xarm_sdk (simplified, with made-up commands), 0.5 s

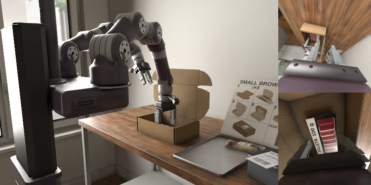R 488 -2 53, 0 0 -100, -100 1 0, 94. L 580 245 240, -4 -53 -84, 100 -1 -4, 38. Base. Camera -330 -828 411, 61 78 -16, 78 -62 -3
right.set_servo_cartesian([488.0, -1.8, 53.5, -179.9, 0.1, -90.3])
right.set_gripper_position(847)
left.set_servo_cartesian([580.2, 244.6, 240.1, -177.3, 32.3, 91.0])
left.set_gripper_position(348)
base.move(0.0, 0.0, 0.0)

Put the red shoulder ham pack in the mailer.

right.set_servo_cartesian([490.9, -61.3, 109.8, -180.0, 0.0, -90.3])
right.set_gripper_position(684)
left.set_servo_cartesian([579.5, 244.6, 240.4, -177.4, 32.2, 91.0])
